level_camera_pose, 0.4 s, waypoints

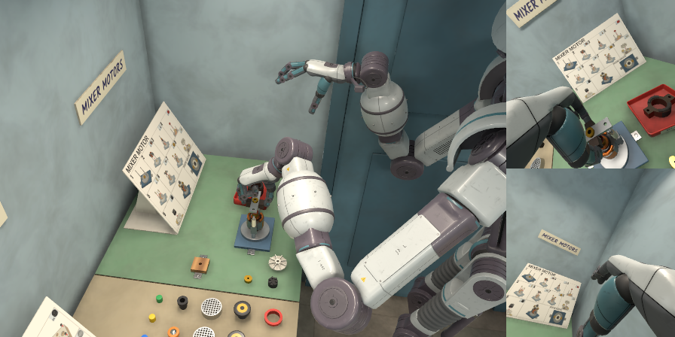R 150 733 1277, -57 81 11, -74 -57 36, 119, tips 21 -14 152, 30 130 154, 6 130 154. L 18 1000 1061, 2 100 1, 99 -1 -16, 34, tips 22 -20 153, 22 -93 154, 9 -55 79. Base. Camera 1156, 1 63 77, 100 -1 0
R538683569443581511426443536119t500500500i500500500m500500500 L505750515502600501599499484034t500500500i500500500m500500500 B500500500

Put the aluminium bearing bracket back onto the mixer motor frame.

L505752515502600501599499484018t501487499i501513498
